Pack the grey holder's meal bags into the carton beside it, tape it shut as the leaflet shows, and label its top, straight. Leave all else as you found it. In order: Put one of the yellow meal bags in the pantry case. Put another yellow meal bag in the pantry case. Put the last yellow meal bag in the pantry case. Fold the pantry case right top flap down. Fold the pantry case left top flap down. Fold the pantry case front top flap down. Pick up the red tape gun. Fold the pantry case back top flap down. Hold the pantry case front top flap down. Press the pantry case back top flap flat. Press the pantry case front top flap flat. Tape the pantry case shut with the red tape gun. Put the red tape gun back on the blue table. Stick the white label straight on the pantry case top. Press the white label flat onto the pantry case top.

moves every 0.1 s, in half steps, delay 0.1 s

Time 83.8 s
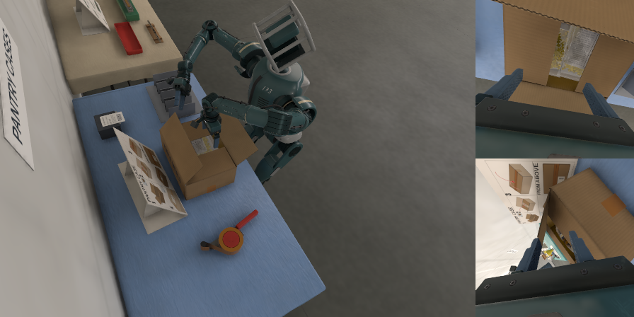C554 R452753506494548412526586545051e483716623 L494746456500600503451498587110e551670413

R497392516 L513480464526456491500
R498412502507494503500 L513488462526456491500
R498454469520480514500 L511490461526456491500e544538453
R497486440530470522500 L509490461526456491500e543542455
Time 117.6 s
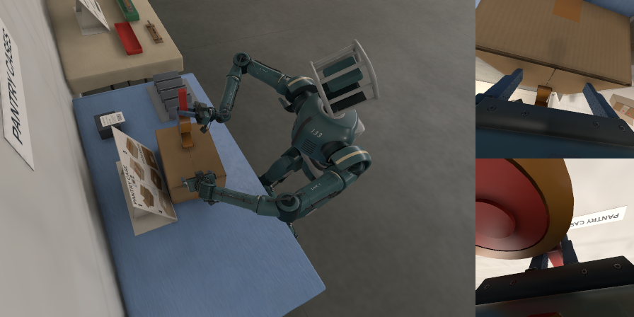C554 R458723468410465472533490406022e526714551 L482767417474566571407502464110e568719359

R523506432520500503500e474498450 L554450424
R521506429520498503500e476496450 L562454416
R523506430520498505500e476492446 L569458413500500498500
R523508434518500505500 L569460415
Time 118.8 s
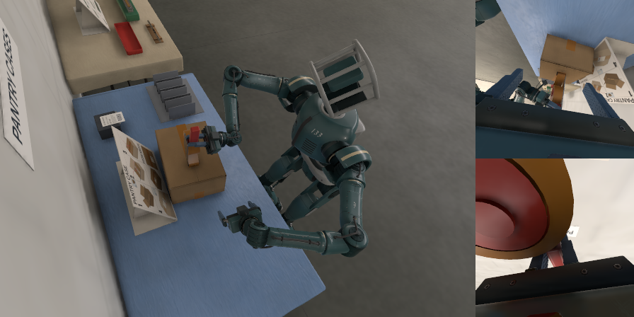C554 R474722426415467460532528410022e515710517 L524737364474566570407502463110e613707328

R523516432516500503500 L540476449
R521516431516498503500 L513492481
R521518435514498503500
R521518435514500503500
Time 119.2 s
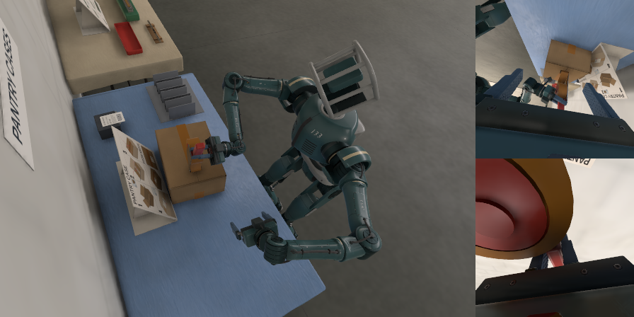C554 R479723412416468455530541414022e515709504 L533732353474566570407502464110e621707326

R521520437514500503500
R518520443512500503500
R516520451512498503500
R516520451510498501500
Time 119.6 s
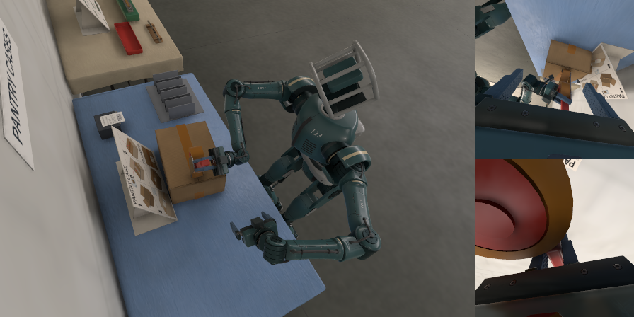C554 R483725399417470452528552419022e516710493 L533732353475566570407502464110e620707326

R516520453508500501500
R518520451508500501500e514504453
R516518453508500501500
R515516455508500501500
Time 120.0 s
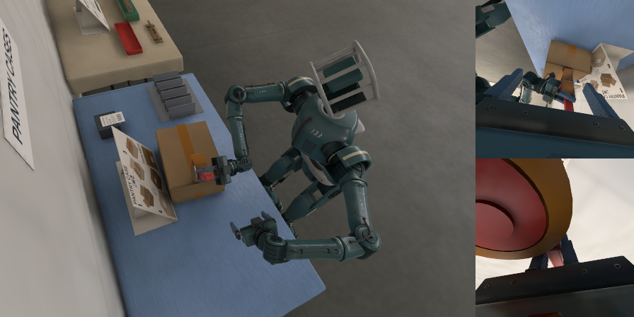C554 R487727389419472449526561425022e519710484 L533732353475566570407502464110e620706326

R515516457510500503500
R513506459512500505500
R513510465514500505500
R510518473516498505500
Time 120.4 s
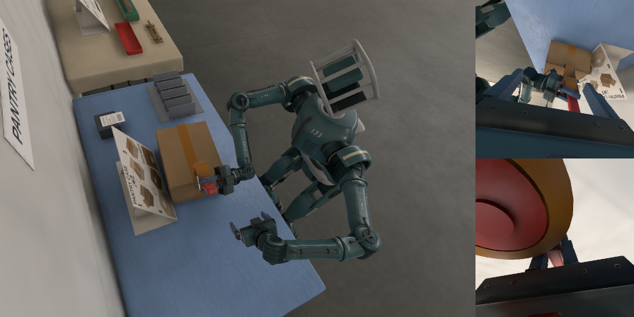C554 R490731380419474447525566429022e522712475 L533732353475566570407503464110e620706326

R505522486516498505500
R500524500514500505500
R497526508512500503500
R497528512512500503500
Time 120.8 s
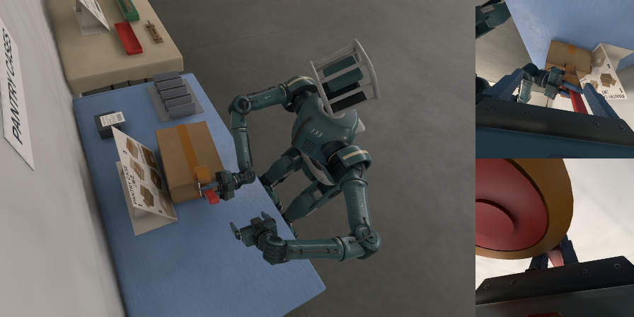C554 R491735376420477445523574436022e524713472 L533732353475566570407503464110e620706326

R497530508510500503500
R496534506
R496536504508502503500
R498538504
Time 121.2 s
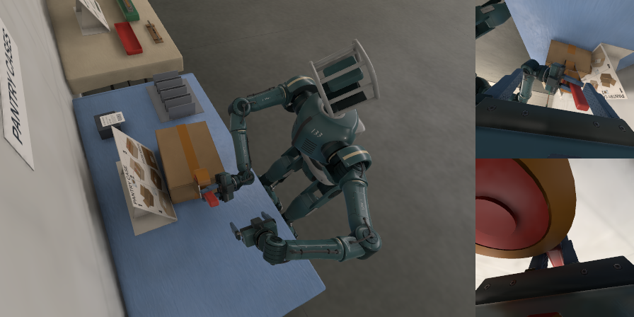C554 R491742377421478443523576439022e524716473 L533732353475566570407503464110e620706326

R498536504
R498534506
R496520506
hold
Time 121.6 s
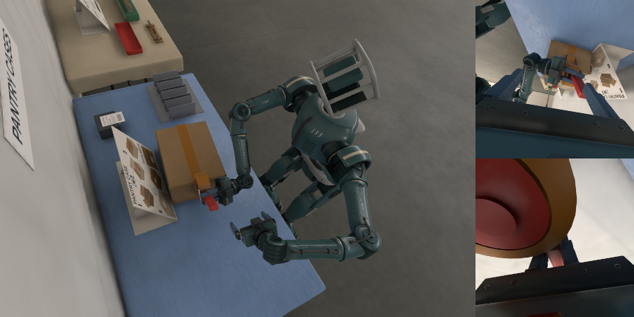C554 R492750377421478443523576439022e525722471 L533732353475566570407503464110e620706326

hold
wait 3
L502498502
hold
hold
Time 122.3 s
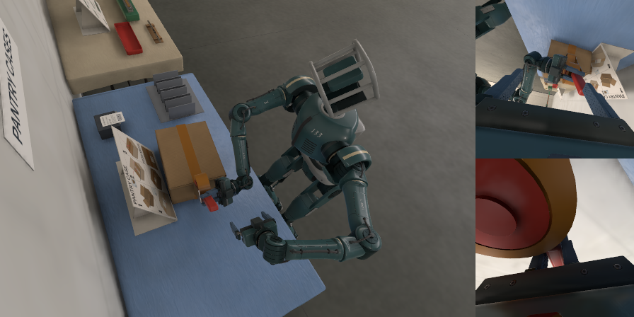C554 R491751377421478443523576439022e525722471 L533732353475566570407503464110e620706326

hold
R496484502498502500500 L513496459500490500500
R494468496490502497500 L524490418500480500500
R503458480490500499500e507484482 L532486398500476500500
R508454473494500500500 L529490406500478500500
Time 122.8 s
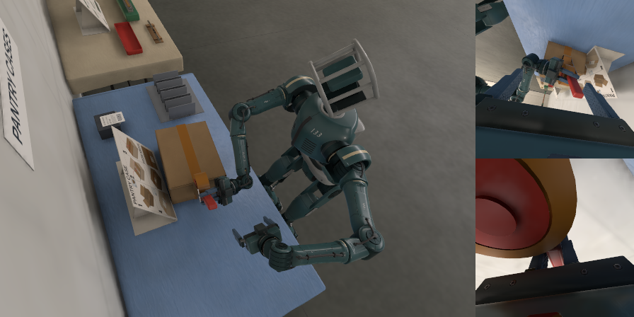C554 R491748377420477445523573436022e525722471 L536731345470566568410503457110e624707326

R503432492490500497500 L518494441
R495404520484500495500 L508498479500496500500
R489390533482500495500
R489388535482500495500
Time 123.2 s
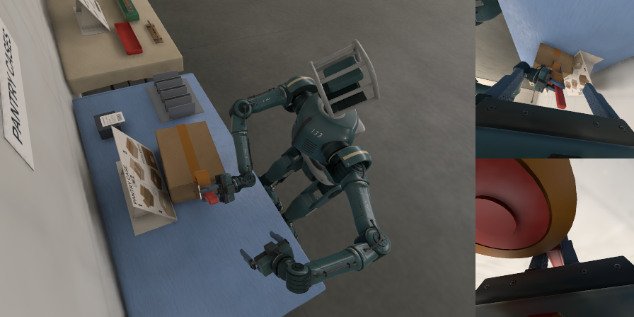C554 R491734375419475447525567430022e524715472 L540729331463566565414503448110e628707325

R489388533480500495500
R492392525482498497500e493446534
R511416487494482504500
R534444446507464511500
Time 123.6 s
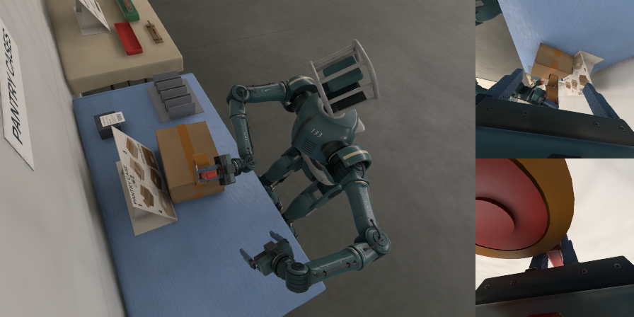C554 R489710382418472450529555421021e521703481 L540729332463566565414503448110e628707325

R549460430513454515500
R555464434515454515500
R560466442519456517500
R564470449521458520500
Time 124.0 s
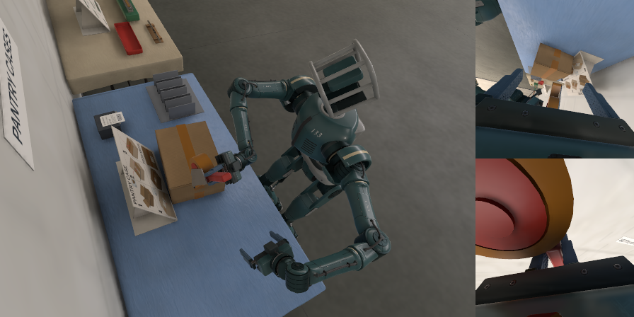C554 R498700370439469427545562436022e522697482 L540729332463566565414503448110e628707325

R563476457520460522500e508470505
R563482465520462522500e508472503
R562488471520464522500e506478506
R562492479522466524500e501486508
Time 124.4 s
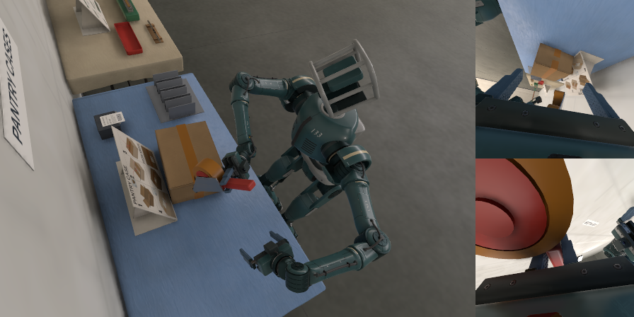C554 R512695360469474409551577461022e523691483 L540729332463566565414503448110e628707325

R559500484524466526500e499492510
R557504490524468526500e497498512
R554510496526470526500e491514513
R550514504526470526500e485530515
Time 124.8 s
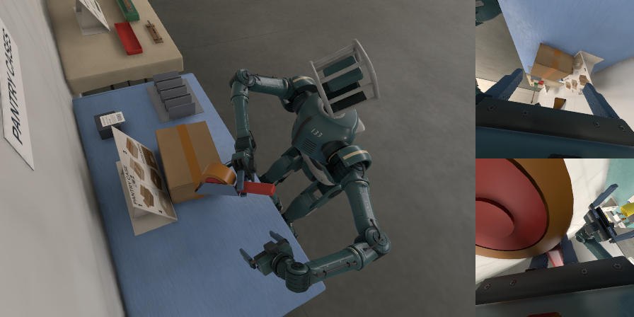C554 R525695357496487401543589486022e523689486 L540729332463566565414503448110e628707325

R543518511528472526500e479554512
R537524515528474526500e481560509
R528528522528476528500e488546505
R532528526528474528500
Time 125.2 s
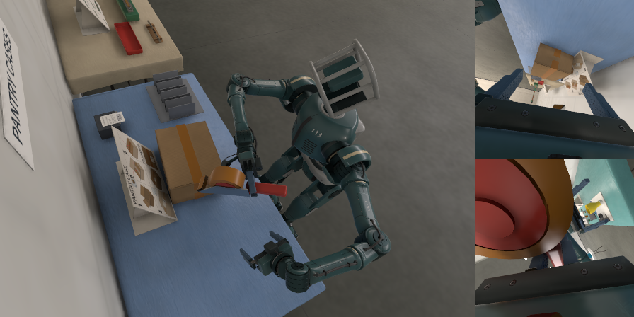C554 R535699359517508402526596513022e520698488 L540729332463566565414503448110e628707325

R522530532530478528500
R513530535532480528500
R507530541534482529500
R501532546534484529500
